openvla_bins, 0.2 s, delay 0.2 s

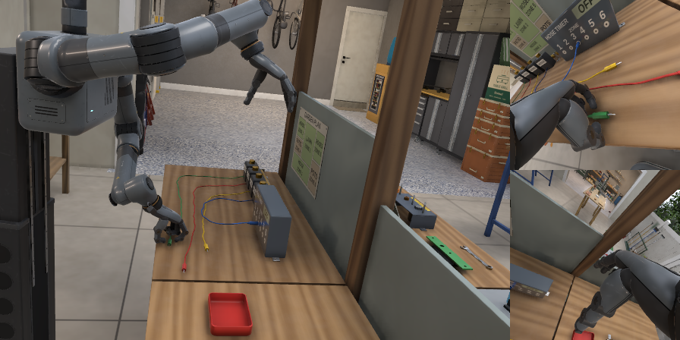R 38 -184 1232, -13 94 30, 99 14 -1, 96, tips 17 -13 122, 29 106 123, 6 107 125, -18 107 121. L -283 238 1473, -12 95 27, -81 6 -58, 15, tips 17 -25 107, 26 -68 109, 6 -44 75, -13 -40 66. Base. Camera 705, 13 -94 -30

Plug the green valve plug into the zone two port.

128 128 128 128 128 128 255 128 128 128 128 128 128 128 128 128 128 128 128 128 128 128 128 128 128 25 128 124 128 128 131 128 128 128 128 128 128 128 128 128 128
